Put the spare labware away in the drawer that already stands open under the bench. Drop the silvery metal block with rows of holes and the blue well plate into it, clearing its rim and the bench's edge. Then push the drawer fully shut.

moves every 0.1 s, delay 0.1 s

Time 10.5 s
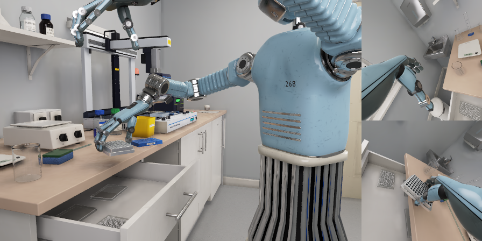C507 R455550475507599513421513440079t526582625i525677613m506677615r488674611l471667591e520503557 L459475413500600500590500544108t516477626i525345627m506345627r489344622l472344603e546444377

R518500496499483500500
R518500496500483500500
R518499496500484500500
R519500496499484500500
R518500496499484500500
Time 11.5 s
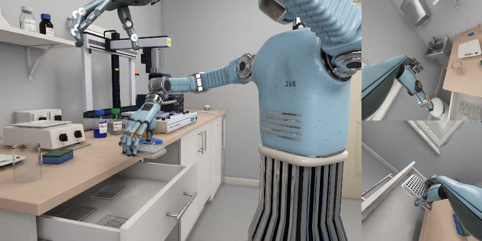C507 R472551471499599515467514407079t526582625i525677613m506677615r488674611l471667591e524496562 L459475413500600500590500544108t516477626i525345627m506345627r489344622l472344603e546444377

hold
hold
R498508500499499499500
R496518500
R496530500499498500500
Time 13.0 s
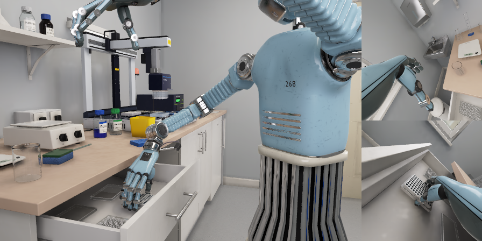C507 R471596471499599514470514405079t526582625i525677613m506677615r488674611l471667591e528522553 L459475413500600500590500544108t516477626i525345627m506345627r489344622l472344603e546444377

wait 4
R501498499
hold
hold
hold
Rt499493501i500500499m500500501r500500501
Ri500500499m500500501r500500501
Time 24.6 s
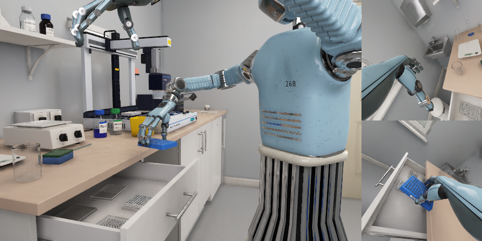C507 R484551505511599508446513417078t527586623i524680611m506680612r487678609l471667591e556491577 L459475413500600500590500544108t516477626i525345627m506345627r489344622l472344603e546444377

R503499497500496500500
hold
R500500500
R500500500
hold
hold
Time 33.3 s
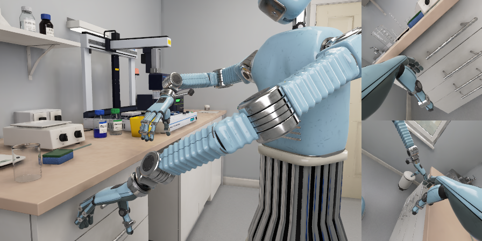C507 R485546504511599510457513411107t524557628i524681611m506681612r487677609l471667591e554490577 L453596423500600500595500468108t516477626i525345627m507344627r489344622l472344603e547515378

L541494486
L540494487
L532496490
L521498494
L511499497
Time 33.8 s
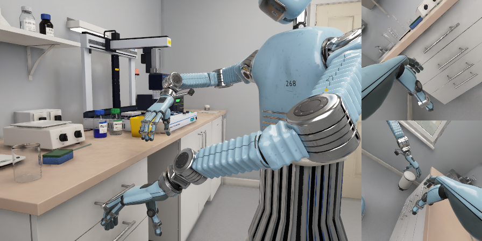C507 R485546504511599510457513411107t524557628i524681611m506681612r487677609l471667591e554490577 L473593416499600500595501468108t516477626i525345627m507345627r489344622l472344603e564519361

hold
hold
hold
hold
hold
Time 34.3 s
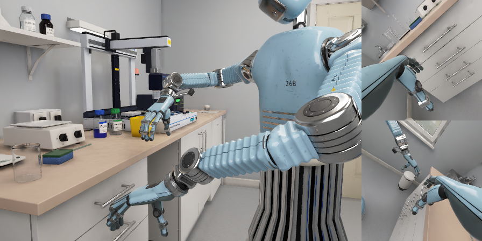C507 R485546504511599510457513411107t524557628i524681611m506681612r487677609l471667591e554490577 L475593416500600500595500468108t516477626i525345627m507345627r489344622l472344603e565519359

hold
hold
hold
hold
hold
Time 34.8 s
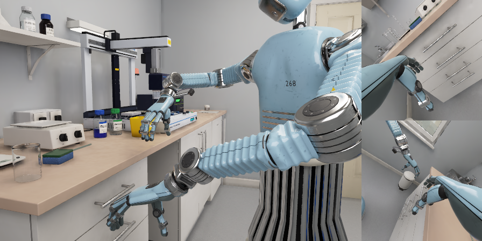C507 R485546504511599510457513411107t524557628i524681611m506681612r487677609l471667591e554490577 L475593416500600500595500468108t516477626i525345627m507345627r489344622l472344603e565518359

done
